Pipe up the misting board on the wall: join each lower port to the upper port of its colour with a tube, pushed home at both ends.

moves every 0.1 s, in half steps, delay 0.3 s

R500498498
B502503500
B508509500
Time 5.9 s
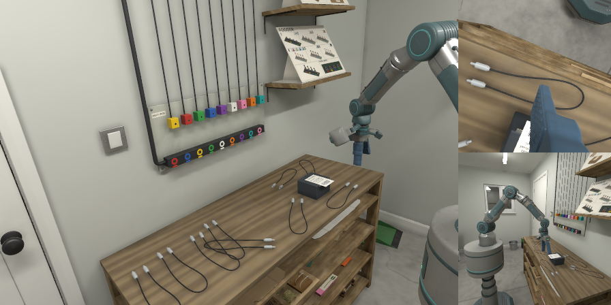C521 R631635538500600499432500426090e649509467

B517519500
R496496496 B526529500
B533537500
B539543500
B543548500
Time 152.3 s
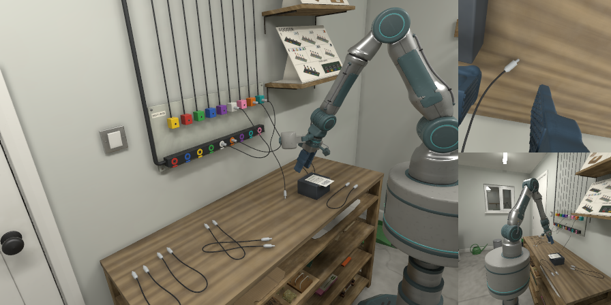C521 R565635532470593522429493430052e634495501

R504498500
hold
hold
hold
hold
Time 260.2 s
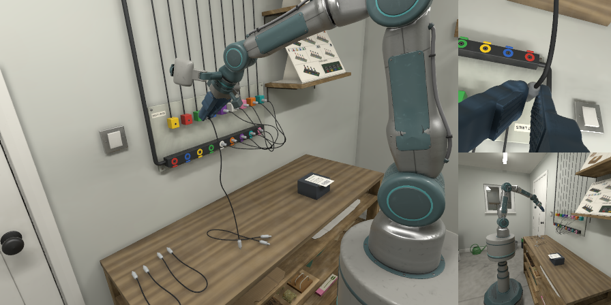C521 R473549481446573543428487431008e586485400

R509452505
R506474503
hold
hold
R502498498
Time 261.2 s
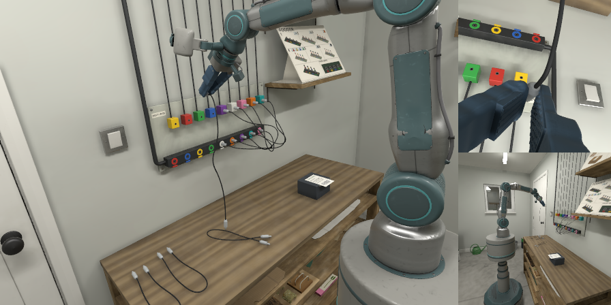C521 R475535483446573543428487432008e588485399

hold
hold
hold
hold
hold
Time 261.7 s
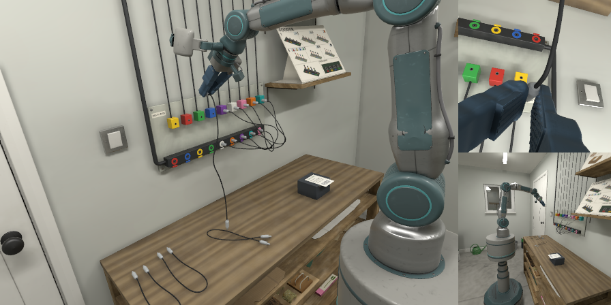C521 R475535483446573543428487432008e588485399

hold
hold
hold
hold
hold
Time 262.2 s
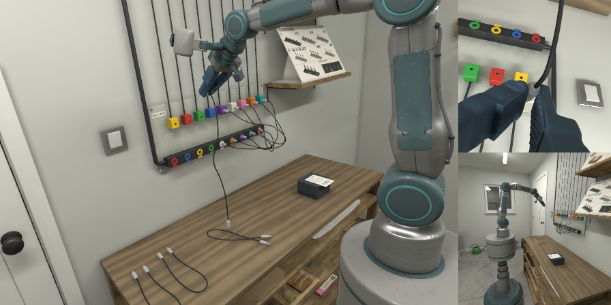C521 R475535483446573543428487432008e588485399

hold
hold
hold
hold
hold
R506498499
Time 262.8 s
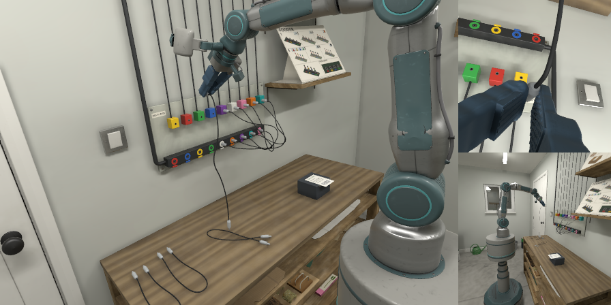C521 R475535483446573543428487432008e588485399

R521498510502498498500
R542498522
R566500538504498500500
R581502548504498500500
R584508556506498499500
R574514561506498497500
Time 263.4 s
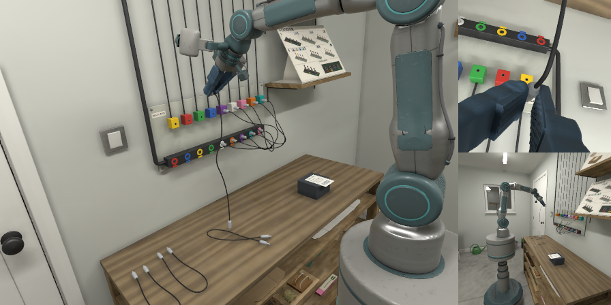C521 R483535487446572543429488430008e591484398

R549524566508498497500
R525534568506498497500
R498542560504498498500
R481542552504498500500
R470542543504498500500
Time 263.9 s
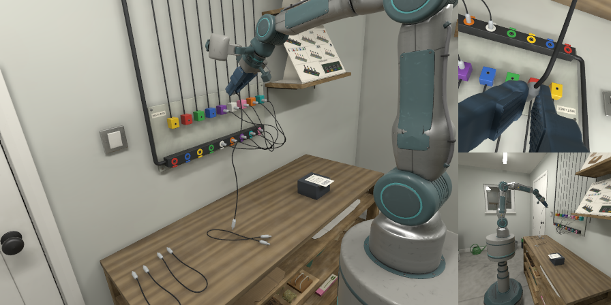C521 R497540503445571545431492428008e592484400

R468540539504498500500
R467540535504500500500
R471540533504498500500
R473538529504498500500
R477536528
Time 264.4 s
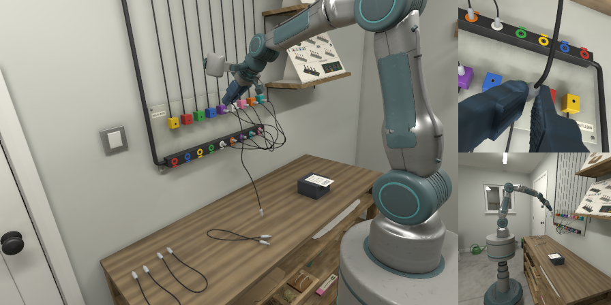C521 R490552515445570546432495426008e583487412

R476534526504498500500
R476534526
R478532522
R480530522502500502500
R484528520504498502500
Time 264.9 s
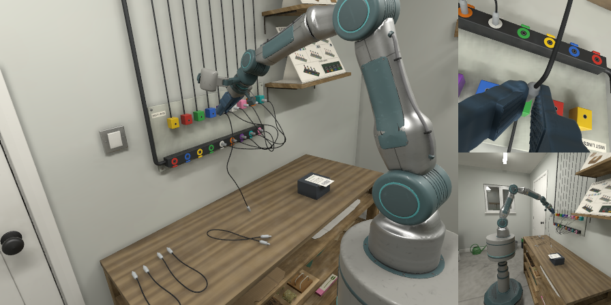C521 R483562523445569546434497425008e576491421

R484528520
R484524520
R484524518502500500500
R486524517504498500500
R487522513
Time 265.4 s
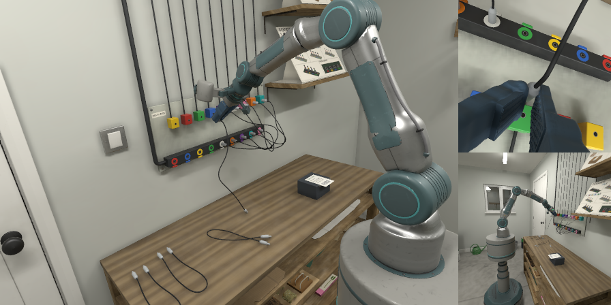C521 R478570529444568547434498425008e570494428

R493512509
hold
hold
hold
hold
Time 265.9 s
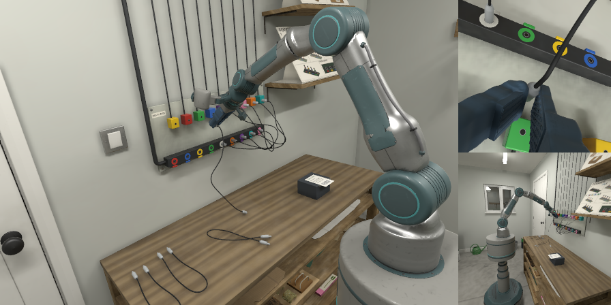C521 R475575533444568548435500424008e567497431

hold
hold
R500498496
hold
hold
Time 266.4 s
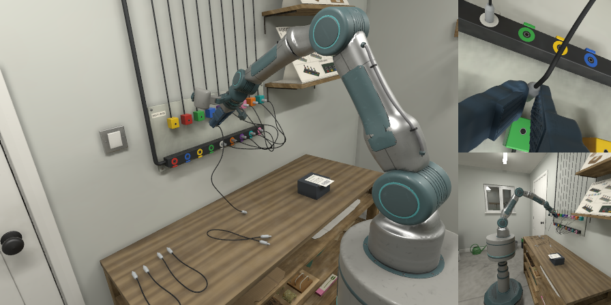C521 R475575533444568548435500424008e567497431

hold
R494486501
R484474502
R472462505
R467458509
R469468513
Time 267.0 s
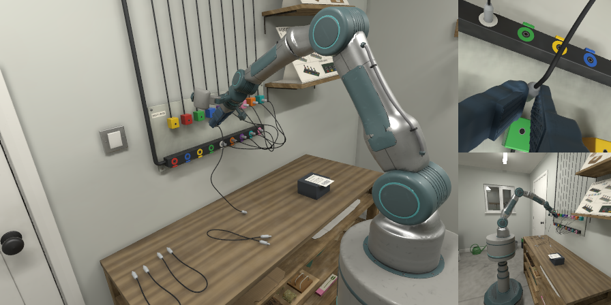C521 R474573533444567548435500424008e567497432

R475482516
R480492518
R482496518
R485496513
R489498511
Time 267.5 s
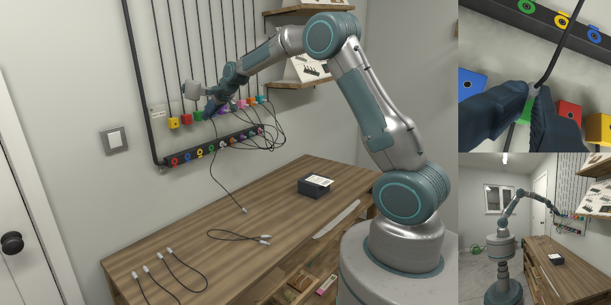C521 R467567536444568548435500424008e562500435

R491496511
hold
hold
R493498509
hold
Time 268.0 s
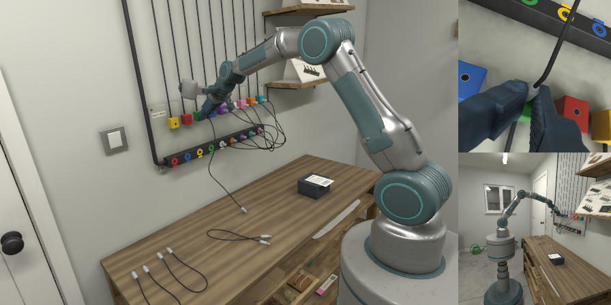C521 R465567538445569547435499424008e561502437

R498498502
R502498498502500502510
R504498496502500502500
hold
hold
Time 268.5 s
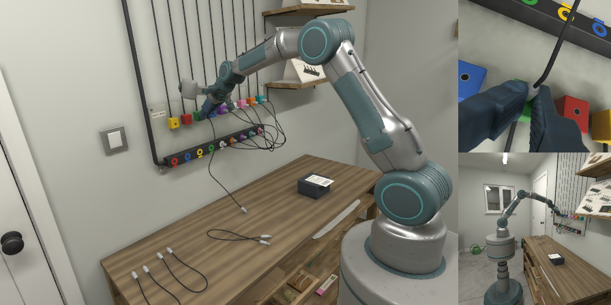C521 R465567538444568547435499424008e561502436

hold
R507506493500504500500
R509514491500506500500
R509520489500508500500
R507516493500508500500
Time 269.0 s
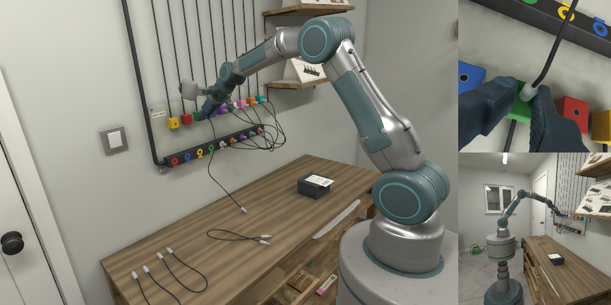C521 R465567538444568548435500424019e562501436

hold
R504502498
hold
hold
hold
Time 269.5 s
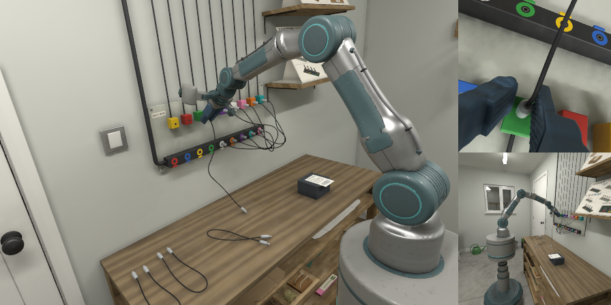C521 R466571537447568551431499428019e561501434

R502496498502500500481
hold
hold
hold
R502496498
hold
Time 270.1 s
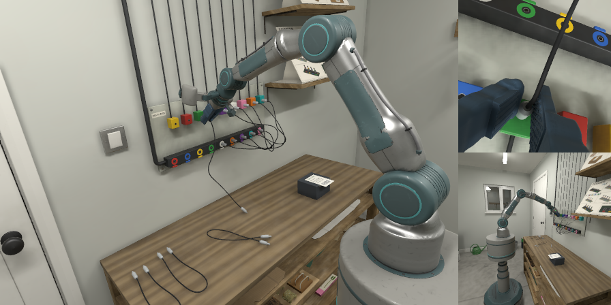C521 R467571537447567551431500428012e561501434

R498496502
R495498509
R487498515
R480500522
R475502529
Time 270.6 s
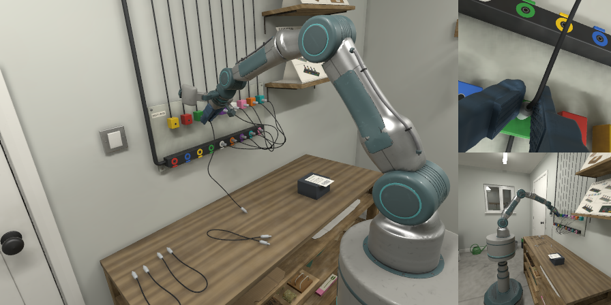C521 R466571536447568551431500428011e561501435

R475504529
R473506529
R471506531
R478504522
R491500509
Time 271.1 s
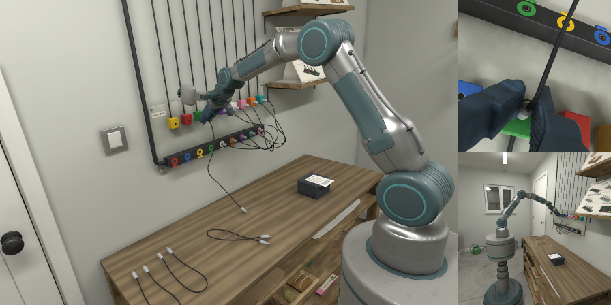C521 R466571537448568551430500428011e559503437

R498498502
hold
hold
hold
R496498502500500502514
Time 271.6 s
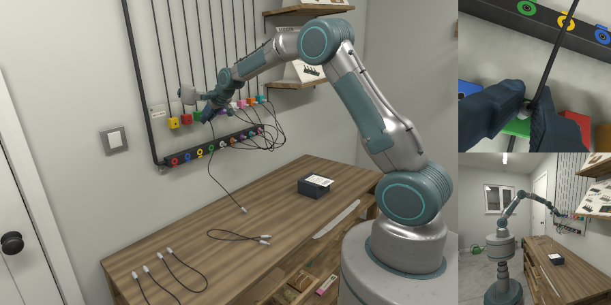C521 R466571537447568551430500428011e560502436

hold
hold
hold
hold
hold
R506494495
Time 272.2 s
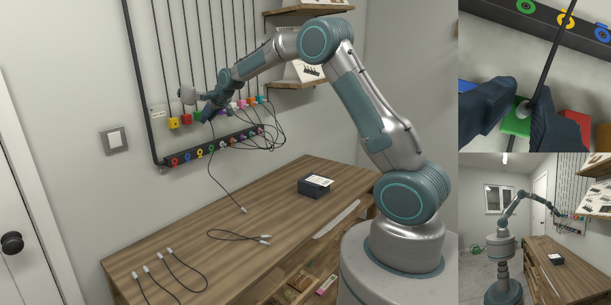C521 R465571538447568551430499428025e560502436

R507490493
R511484487
R522470474
R534456459500500498526
R551452443498500496500
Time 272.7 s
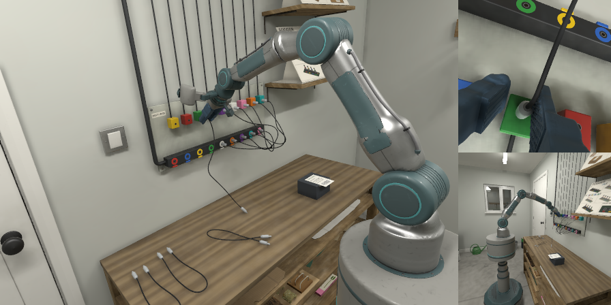C521 R465570538447567551430499428025e561501434

R564462432495500494500
R573478423491500493500
R578492416489500489500
R580500412487502487500
R582504412487502487500
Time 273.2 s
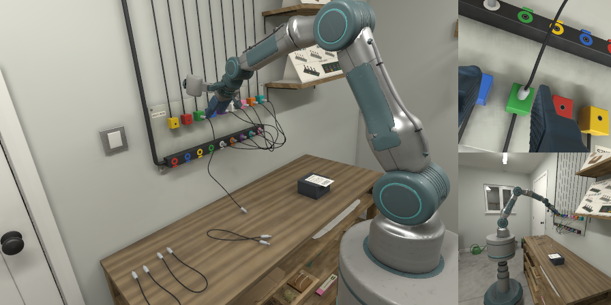C521 R477561525448569550430500428051e573491421

R582512414487502487500
R582524418487500485500
R579544426485502485500
R574564437482502484500
R564586454482502484500
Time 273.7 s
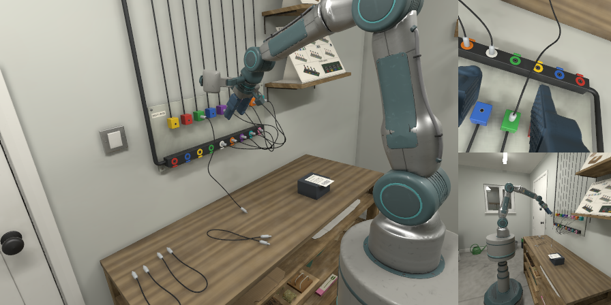C521 R497563503456579543429500429051e587485405

R553600471482502484500
R543608486484502483500
R534610495487502485500
R526612501487500487500
R524614504487500487500
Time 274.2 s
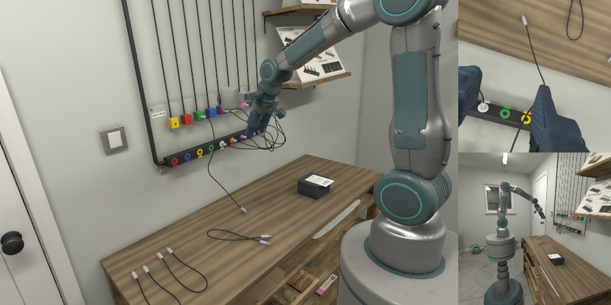C521 R514583491467589532428499430051e588485405

R523612508489502489500
R523612508489502489500
R521612508489502489500
R521608506491502489500
R517586504493500491500
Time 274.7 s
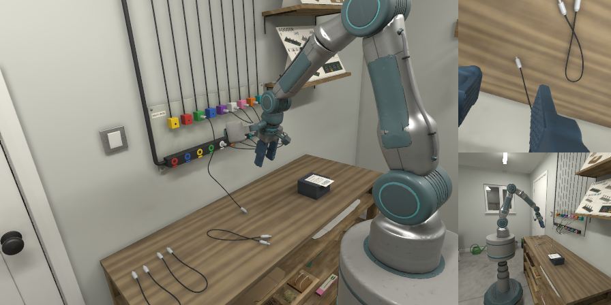C521 R520612493478595522428499431051e577491421

R512558501495500494500
R508526501498500496500
R504508498
hold
hold
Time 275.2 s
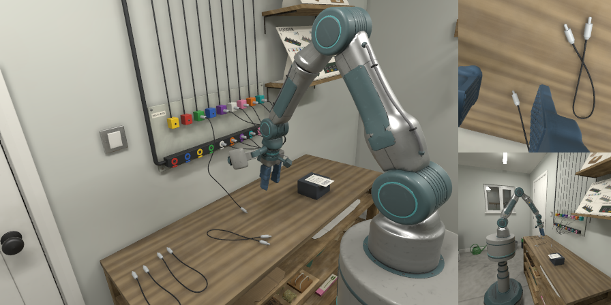C521 R524634494486598515427500431051e568498435

R489512509504498496478
R474528523507496489500
R457548536510492481500
R450558543514490475500
R446564547515488472500
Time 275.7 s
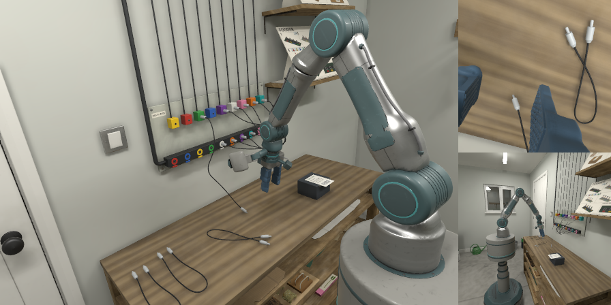C521 R523636496488598516428503431044e565501437

R444562550515488472500
R444562550516488474500
R444562550518488474500
R444562550518488474500
R446560547516488474500
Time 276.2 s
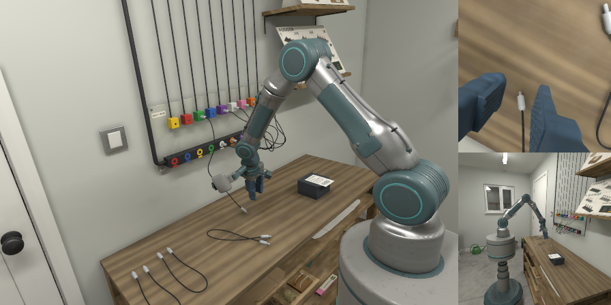C521 R509652508508596527438526426029e544519447

R457548538512490481500
R470532527511492487500
R485512511507496493500
R496502502
hold
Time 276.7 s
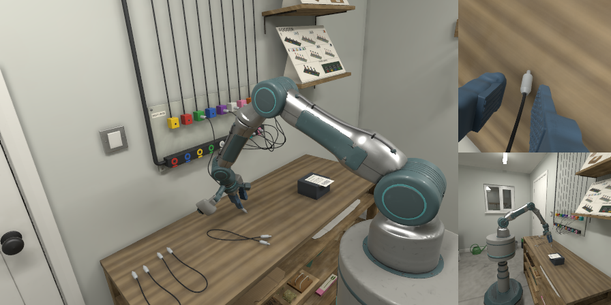C521 R496667519525588540453547425029e529540452

hold
hold
R507512507498500502500
R511524515498498504500
R516536521
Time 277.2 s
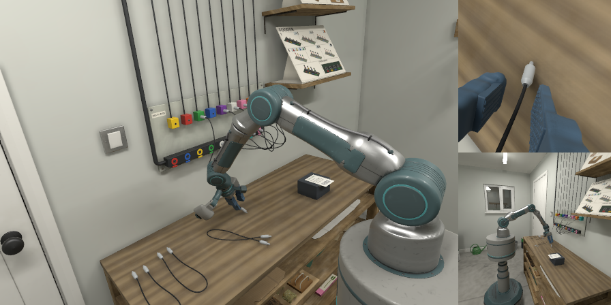C521 R495668520526587542454549426029e528542452

R514536519500498504500
R509528513
R507516509
hold
hold
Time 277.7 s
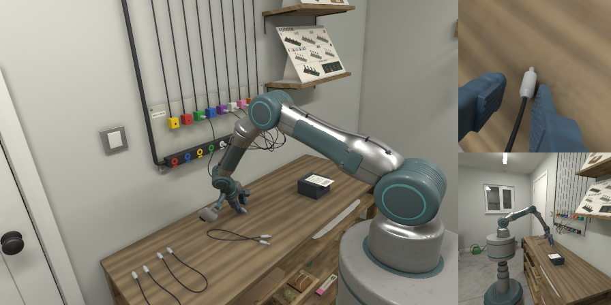C521 R498677525523588541454547425029e529547456

hold
R502496498500500500470
hold
hold
hold
hold
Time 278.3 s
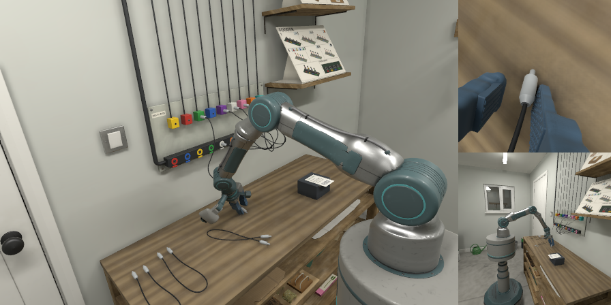C521 R498677525523588541454547425029e529548457

hold
R500496498
R498484498
R496472498
R496462496
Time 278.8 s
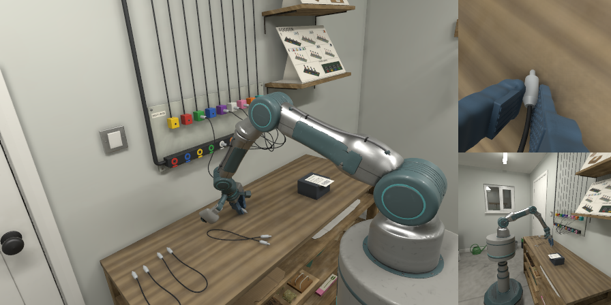C521 R498677525523588541454547425011e529548457

R496464496
R498476498
hold
hold
hold
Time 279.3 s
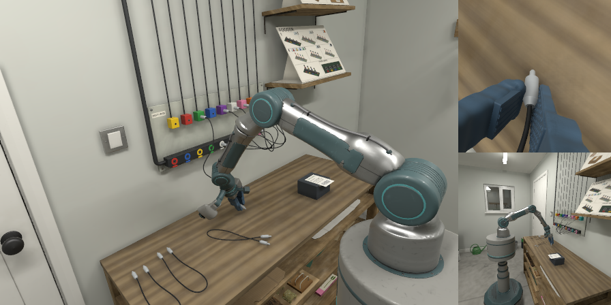C521 R497671525523588541454547425011e530543455

hold
R511486485497500508500
R521472472494502517500
R532458457491502529500
R539452446489504533500
R543448442488506537500
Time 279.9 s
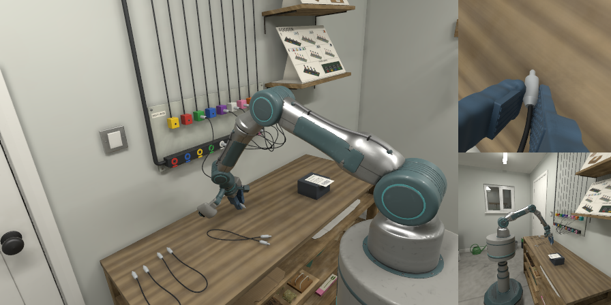C521 R498669524520589540452545424011e533538454

R542448440490508539500
R541448442492508539500
R539448444496510539500
R536450452497512536500
R532454457499512536500
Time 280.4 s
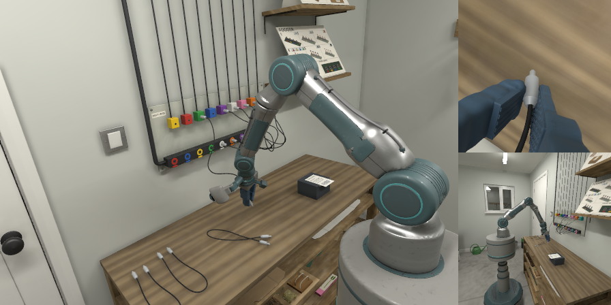C521 R507657510493594532438521424011e550516448

R525456463504512538500
R517458470506512538500
R510458481507514535500
R503458490509514535500
R496458498513512535500
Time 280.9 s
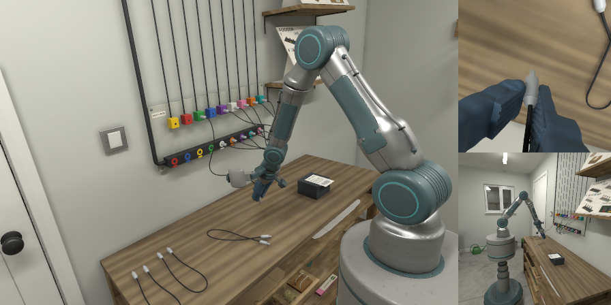C521 R515645499465587535428498431011e564503441

R489460507515512535500
R478464518517510534500
R468466527519510534500
R459470536521508534500
R452472543523508534500
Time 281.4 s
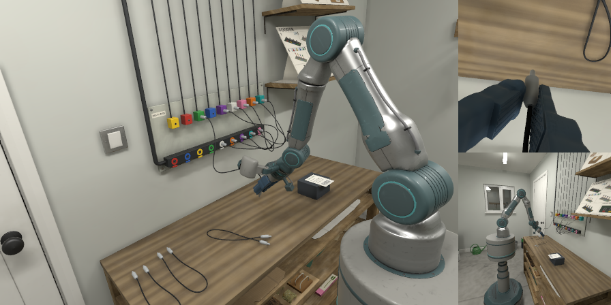C521 R514635499445569547423482438011e567502441

R447474551525506532500
R445476554527506532500
R449476551527506532500
R452474547529506529500
R456472544529506529500
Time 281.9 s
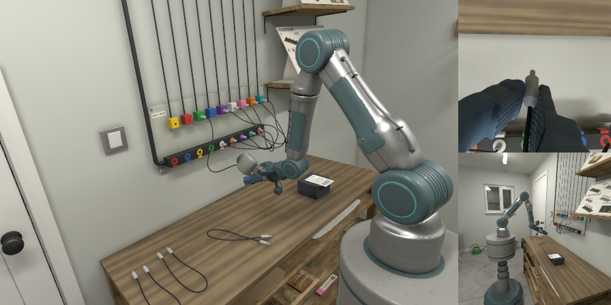C521 R502628510433541562426472439011e559512451

R460472540529506529500
R463472538529506529500
R463468536531506527500
R465462535531506527500
R465458535531504527500
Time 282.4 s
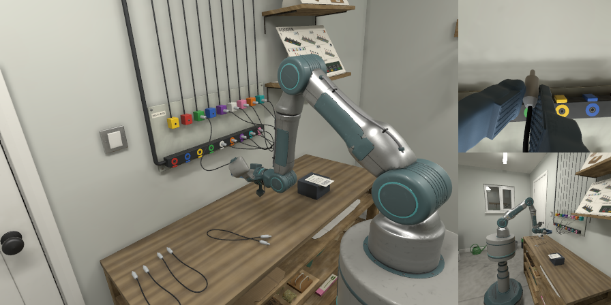C521 R491622523430506571431468435011e548528459

R469456531531504527500
R472454527531504525500
R480454520531506525500
R486454517529506525500
R489462511524504522500
